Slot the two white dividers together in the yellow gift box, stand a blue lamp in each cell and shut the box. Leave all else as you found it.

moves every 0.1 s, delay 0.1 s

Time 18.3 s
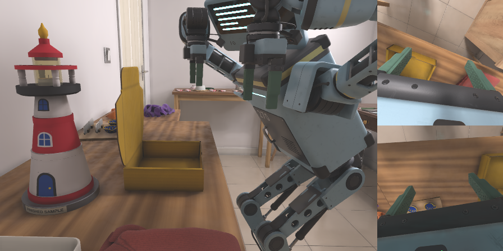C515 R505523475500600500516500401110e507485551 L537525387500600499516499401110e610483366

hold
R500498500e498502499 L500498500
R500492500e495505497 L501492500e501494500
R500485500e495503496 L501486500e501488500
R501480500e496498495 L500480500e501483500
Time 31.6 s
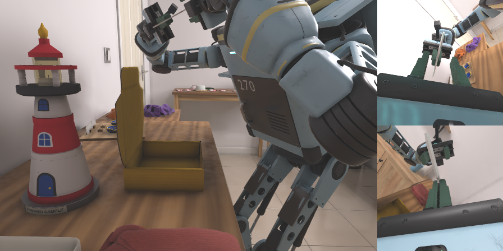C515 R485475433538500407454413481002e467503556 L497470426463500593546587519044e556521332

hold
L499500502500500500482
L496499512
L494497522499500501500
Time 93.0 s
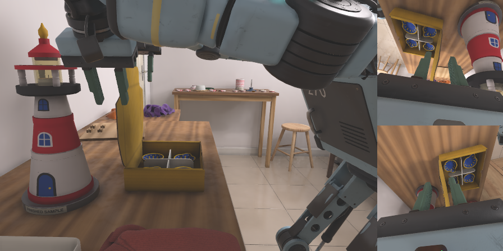C515 R464518438500598479600500500035e518487500 L463522367501588547400500500036e536496331

R501513496501501500488 L501513507500500500488
R501524493 L503525514e503516496
R501526493 L503528515e504517496
R501519495 L502522512e502513498
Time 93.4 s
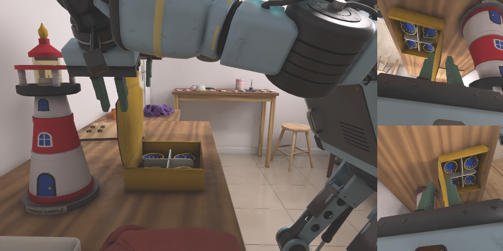C515 R464523437500598480600500499023e518489500 L464527370501588547400501500024e536500330

R501512498 L501513508
hold
hold
R500500500500500500476 L501500500500500500476
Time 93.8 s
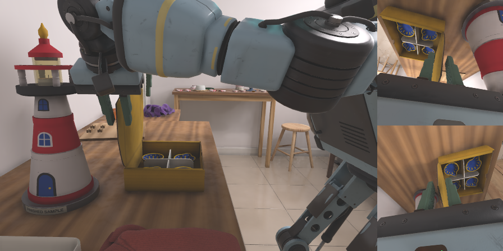C515 R464528436500598480600500499023e518492500 L464533373501588547400500500024e537503330

hold
hold
hold
hold
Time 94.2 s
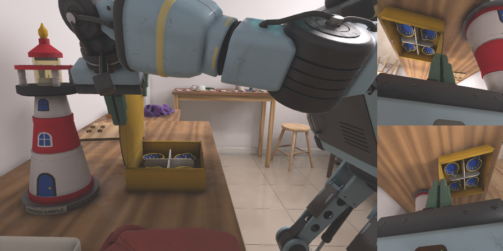C515 R464529436500598480600500499002e518492500 L465533373500588547400500500003e537503329

hold
R505500499499508502500 L504501500501492502500
R509500499499516504500 L508501500501484504500
R511500498499518505500 L511501500502482505500
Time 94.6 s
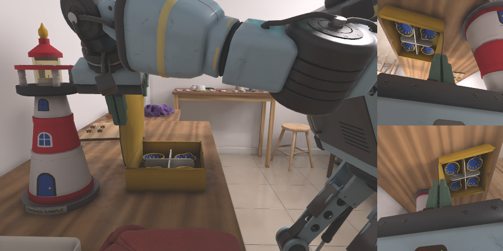C515 R465529436497598480600501494002e518493502 L465533373497588546400499496002e538504327

R510501498499518504500e504499515 L511501501502482505500
R509501499498519504500 L511501502502482504500
R509502499498519504500 L511502503503482504500
R510502498498519505500 L510502503503482505500
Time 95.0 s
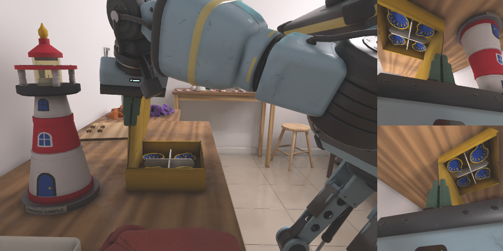C515 R470529435484597481594509467002e519493509 L470534373477587544406491468002e547510315

R510502497498519505500 L510502503504482505500
R509502496497518505500 L510503504504482505500
R509503497497518505500 L510503504504483505500
R509504496497518505500 L510503505504483505500
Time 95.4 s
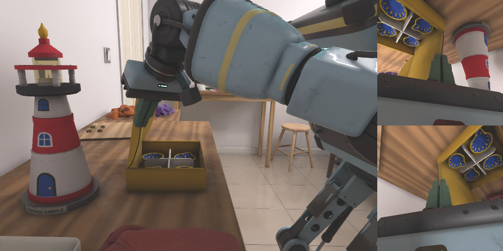C515 R474530434471594483580514442002e520495513 L474534374458583538419486443002e553515308

R510504496496518505500 L510504505505483505500
R510504496496518505500 L509504506505483505500
R509504495496518505500 L509504506506484505500
R509505495496517506500e498502495 L509505506506484506500
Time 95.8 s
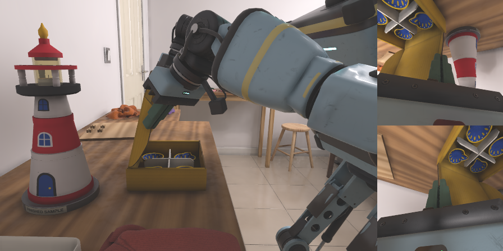C515 R479531432458590487557516420002e521497513 L479536376440575528442483420002e559520305

R509506494495517506500e498502494 L508506506506484506500e504512501
R509506494495517506500 L508506507507484506500
R508506494495516506500 L508506507508485505500
R508508494494516507500 L508507507508485506500
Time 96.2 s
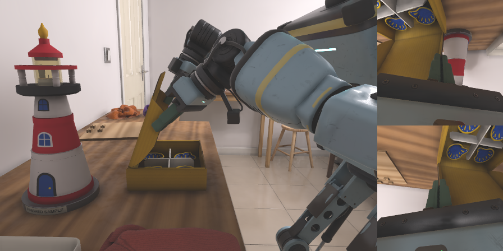C515 R483533430446584493533513406002e520499510 L482538378426566516467486407002e560527307

R508508494493516507500 L507507507508486506500
R508509494493515508500 L507508507508486507500
R508509494494514509500 L507508507509487508500
R509511494494513510500 L508510507509488509500
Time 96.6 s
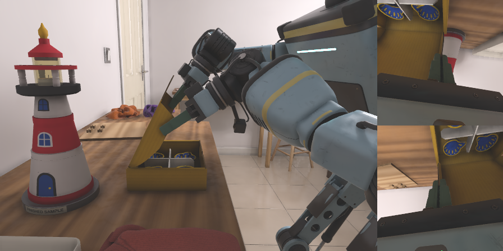C515 R486536429436577497511505401002e519503507 L485540380417556506488493401002e561534311

R509513495494511512500 L508511507508490510500
R511517497497507515500 L509514505506495513500e518520502
R512519498501502517500 L510517503503500516500e524516494
R511520499505497518500 L510518501498505516500
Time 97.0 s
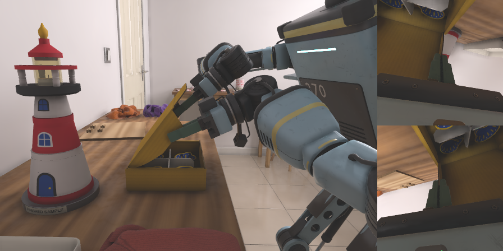C515 R491540427423564501495496400002e519509503 L488544382408539496505502400002e566544315

R509519500507495515513e500506494 L509516500495507514500
R504511500505496509500 L506510501497506508500
R500504500 L503505501499503502500
hold
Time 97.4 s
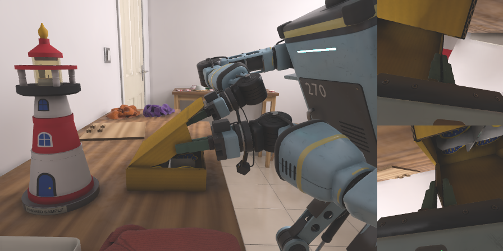C515 R495547427411546499501500400015e520512501 L492550381402519501499499400002e576547310

R501500500
R509497500501500498500
R519493500501500496500
R523491499501500496500e498497492
